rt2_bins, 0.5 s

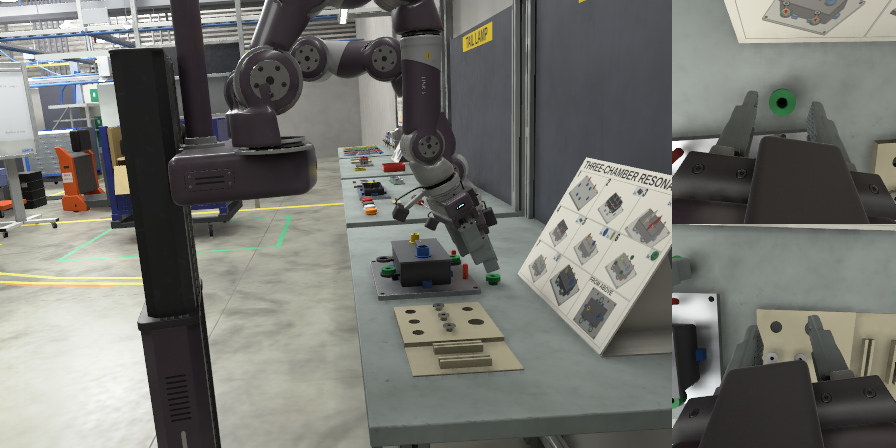R 413 -192 132, 41 0 -91, 0 -100 0, 50. L 536 -27 53, 32 -15 -93, -42 -91 0, 53. Base. Camera -23 -1097 410, 19 96 -21, 98 -21 -7

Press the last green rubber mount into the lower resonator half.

0 128 128 128 128 128 128 121 133 127 109 128 128 128 111 128 128 128
